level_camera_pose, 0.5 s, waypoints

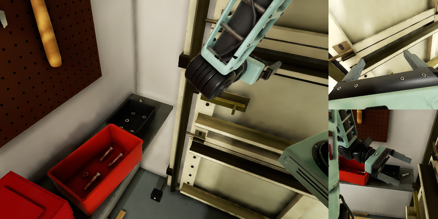R 257 212 509, 70 8 71, 70 12 -71, 110. Camera 584, 4 63 78, 100 -6 0
R564553377570508571570512429110

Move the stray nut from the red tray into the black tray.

R533564366556551565581485443110
